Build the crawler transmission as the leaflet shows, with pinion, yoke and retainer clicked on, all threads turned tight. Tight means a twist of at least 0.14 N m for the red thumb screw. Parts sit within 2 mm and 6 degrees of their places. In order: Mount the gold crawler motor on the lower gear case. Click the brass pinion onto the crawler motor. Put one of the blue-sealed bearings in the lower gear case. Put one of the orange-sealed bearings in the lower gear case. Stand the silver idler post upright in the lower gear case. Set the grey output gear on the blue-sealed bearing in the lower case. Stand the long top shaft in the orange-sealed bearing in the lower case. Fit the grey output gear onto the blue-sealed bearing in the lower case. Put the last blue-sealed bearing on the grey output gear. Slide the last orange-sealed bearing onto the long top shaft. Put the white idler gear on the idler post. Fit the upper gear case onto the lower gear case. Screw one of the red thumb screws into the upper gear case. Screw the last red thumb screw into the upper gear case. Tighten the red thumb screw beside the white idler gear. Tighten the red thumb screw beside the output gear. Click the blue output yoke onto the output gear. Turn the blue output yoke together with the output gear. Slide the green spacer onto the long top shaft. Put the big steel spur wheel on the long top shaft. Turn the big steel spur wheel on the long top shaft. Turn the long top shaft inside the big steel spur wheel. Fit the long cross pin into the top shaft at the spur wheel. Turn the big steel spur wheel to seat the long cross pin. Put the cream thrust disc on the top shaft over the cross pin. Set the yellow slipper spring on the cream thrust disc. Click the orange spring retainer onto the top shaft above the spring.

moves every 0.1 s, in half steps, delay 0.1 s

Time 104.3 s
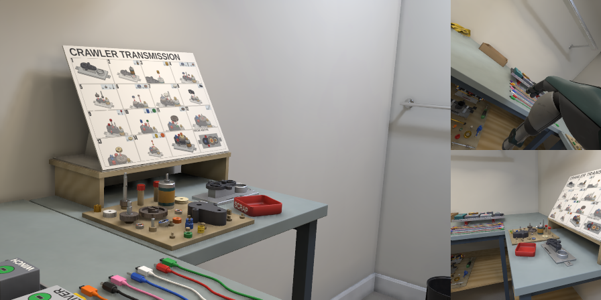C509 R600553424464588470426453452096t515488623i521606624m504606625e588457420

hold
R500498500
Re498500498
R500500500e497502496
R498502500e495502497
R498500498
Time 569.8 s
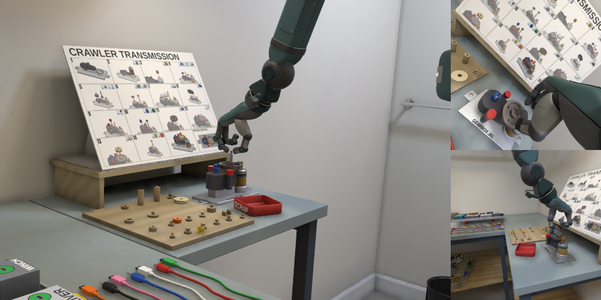C509 R507552574502600505419499559005t517532606i518561608m506543574e562421532

R498514496510482493500
R496512497508484494500
R497510499507488496500
R499506498504492498500
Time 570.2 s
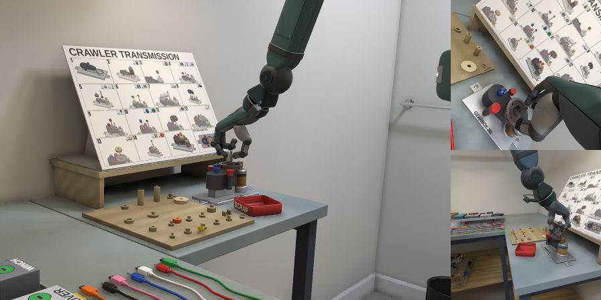C509 R507555573506599511414500550005t517532606i518561608m506543574e560423532

hold
R502500499500500500500
hold
Rt500505500i500495500
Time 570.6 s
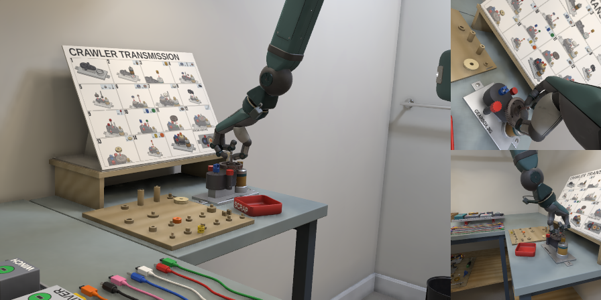C509 R507555573506599512413500549005t517532606i518561608m506543574e560423532

hold
Ri500495500
Rt501497500i501495500
Rt500497499i500499499
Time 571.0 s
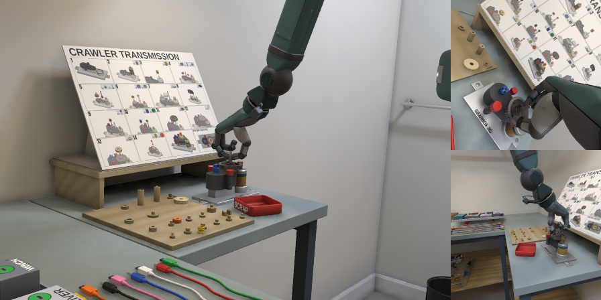C509 R507555573506599512413500549000t517536607i518556609m506543574e560423532

Rt501500498i501498498m500500499
Rt501504497i501497497m500500497
Rt501505498i501495498
Rt500504499m500500497
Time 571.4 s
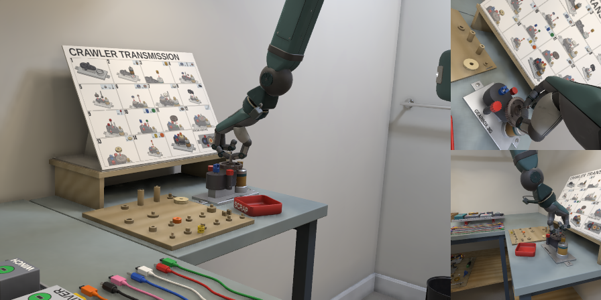C509 R507555573506599512413500549000t518535605i519554607m507543572e560423532

R500498500493510504500t500504499m500500497
R500500500486520508500t500505499m500500497
R501500502485526510500i500495498m500500497
R501500502485526510500m500500497
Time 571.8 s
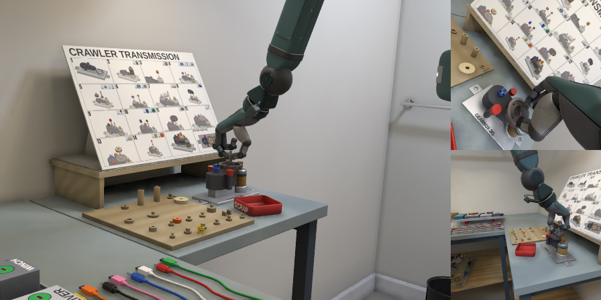C509 R507555573503600504419500559000t517536606i519554608m507543568e560423532

R503500501484528513500
R503500501484528513500t501505498i501495497m500500497
R503500501487526514500
R501500502489524513500
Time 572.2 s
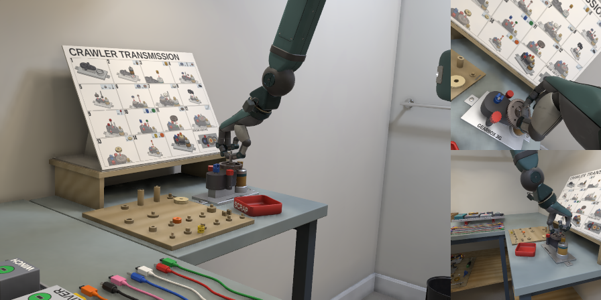C509 R507555573494600494432500574000t518536606i519554608m507544565e561423533

R500500500493516508500m500501498
R500500500
hold
R500500500500500500500
hold
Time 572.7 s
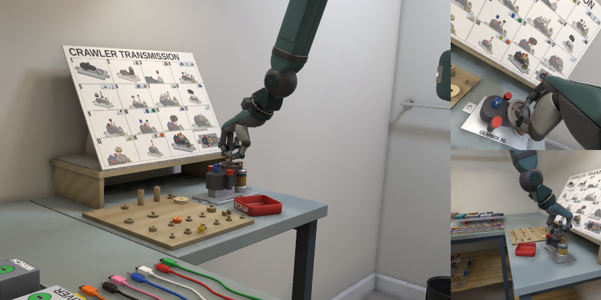C509 R507555573489599491438500578000t518536606i519554608m507545563e561423533

hold
Rt500502499i500498499
Rt500500501i500499500
Rt500498500i500502500
Rt500496501i499504500
Rt500496501i499504500
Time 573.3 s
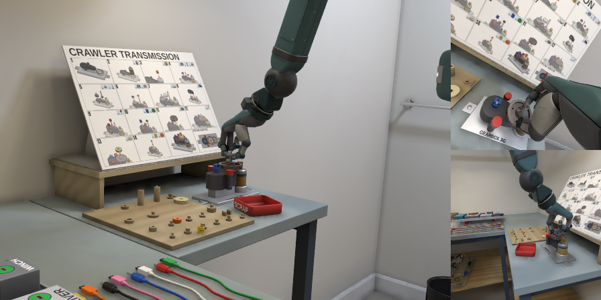C509 R507555573489599491438500578001t517534607i519555608m507545563e561423533

Rt500497500i499504500m500500501
Rt500500499i499504500m500499503
Rt500502499m500500506
R500494500502498499500i500501500m500500506
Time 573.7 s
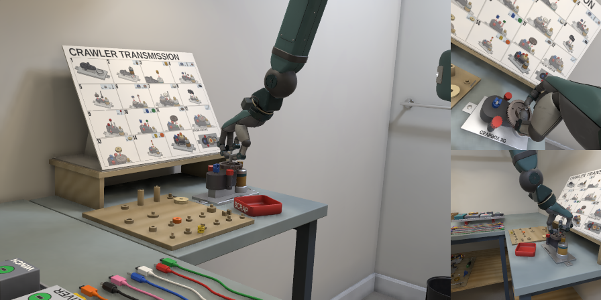C509 R507555573489599491438500578006t517531607i518560608m507544565e561423533

R501486502503496496500m500500506
R504478503503494496500m500500502
R504474503504492495500m500500502
R504472503504492495500m500500502
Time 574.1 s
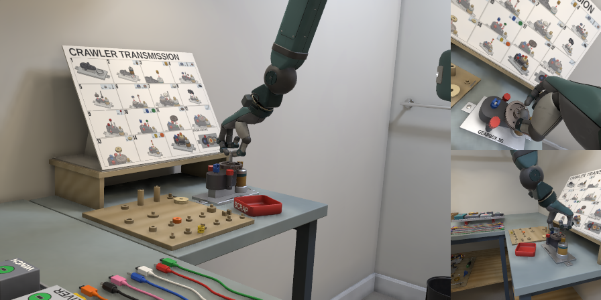C509 R507552573491599493435500576004t517533606i518561608m507544571e562420532

R502476504503494496500
R501484502503496496500m500500502
hold
R500500500
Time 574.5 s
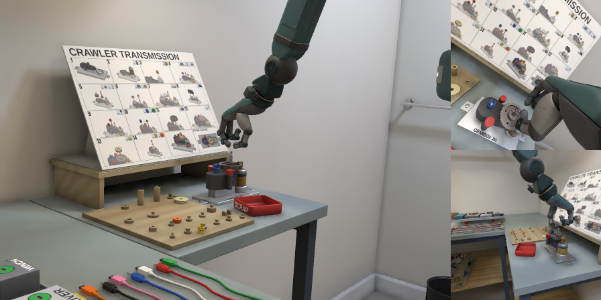C509 R508548574494600495432500573004t517533606i518561608m507544573e564417531

R498500501500500500500
hold
hold
hold
R493488490500498500500
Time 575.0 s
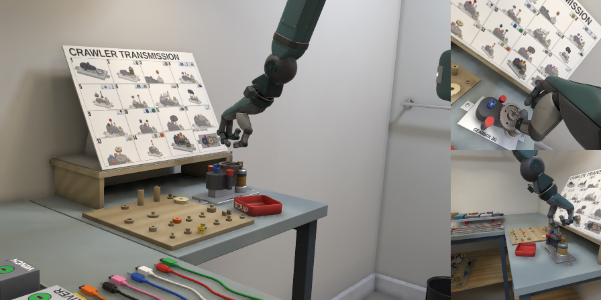C509 R508548574494600495432500573004t517533606i518561608m507544574e564417531

R485474481500494500500
R481468476500494500500
R483472477500494500500
R488482486
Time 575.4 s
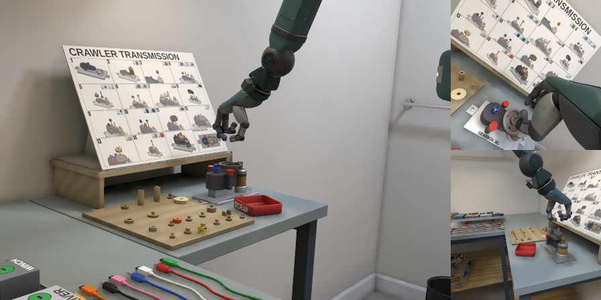C509 R504542570495600495429500571004t517533606i518561608m507544574e564413528

hold
hold
hold
Rt504502501i500503502m499500502
Rt524513502i498520509m499500515
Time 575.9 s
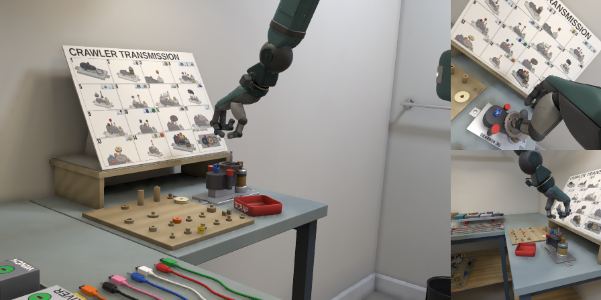C509 R504542569495600495429500570004t518533607i518562609m506544574e564413527

Rt541529495i500552507m497529546
Rt542545482i503571491m497581544
Rt523552470i509554484m499601514
Rt499546469m501577486
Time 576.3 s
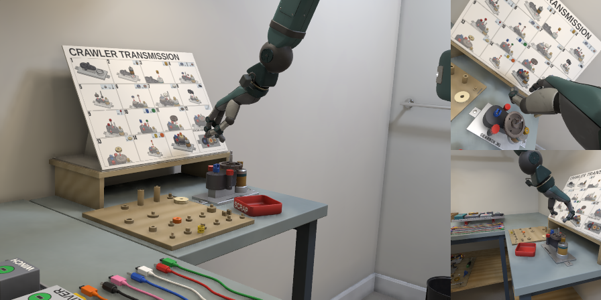C509 R504542569495600495429500570032t568576593i520631608m503615625e564413527

Rt489528480i506509492
Rt491511493i501501500m500508494
Rt496493506i495477517m499480512
Rt494478513i491446527m499432515
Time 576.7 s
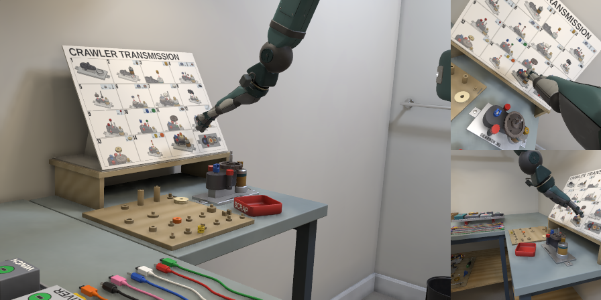C509 R504542569495600495429500570022t558601576i524634607m504643612e564413527

Rt484464512i493422520m501404482
Rt472456503i498431505m503423455
Rt472463494i501459497m502464458
Rt480478496i500488497
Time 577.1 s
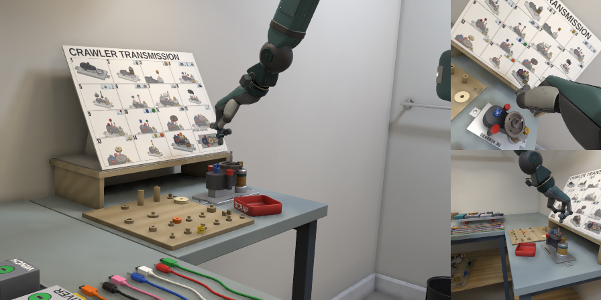C509 R504542569495600495429500570000t533557585i517552626m506545583e564413527

Rt490490496i500498500m500498493
Rt495497497i500496499m500500494
R494500497503496501500t497499497
R483500489506490503500t498498499
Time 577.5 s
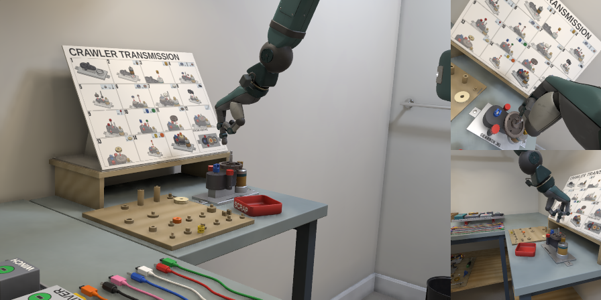C509 R503542569494600495428499569000t522546582i517549625m506544575e564413527

R466502479512484505500t499498499
R454504470517478507500t500499499
R445510466523474508500
R442516463524472510500
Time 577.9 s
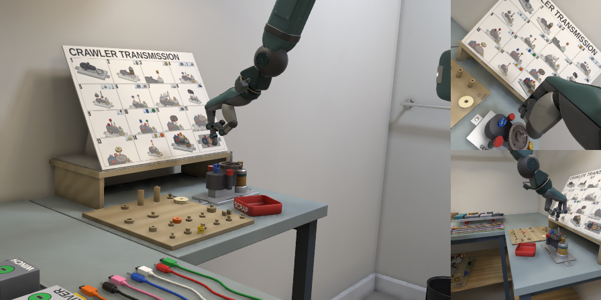C509 R495542564490599506419489558000t521544581i517548625m506544574e559416524

R443530465524474510500
R445548466523476508500
R453564468520478507500
R463576474515484508500
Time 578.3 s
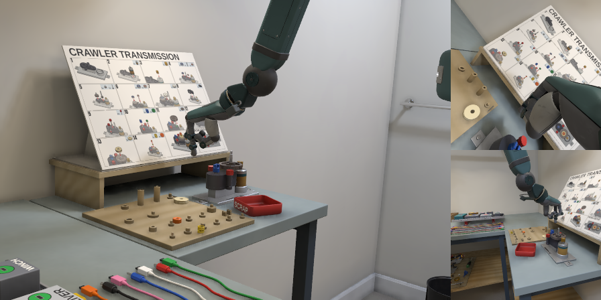C509 R483551558483597519411476540000t521544580i517548625m506544574e551427522

R472574481512488505500
R482562487509492504500
R489542492
R493526495502498504500
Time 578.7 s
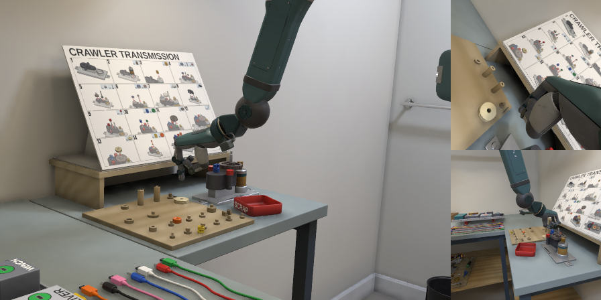C509 R479564556479595524410471532000t521544580i517548625m506544574e546440522

R496512497
hold
R500500500
hold
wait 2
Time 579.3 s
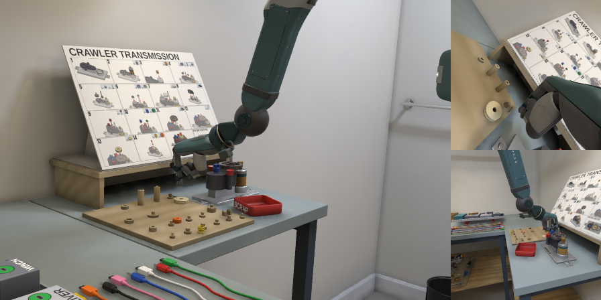C509 R478566556478594524410471532000t521544580i517548625m506544574e546442522

R500516500
R498530501
R498534501
R498524501
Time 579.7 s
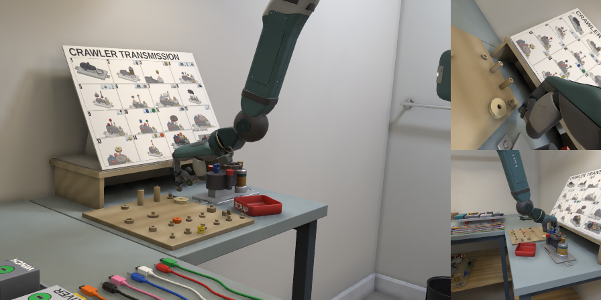C509 R478570556478594524410471532000t521544580i517548625m506544574e545446522

hold
hold
hold
R498502496502498499500
R496502493
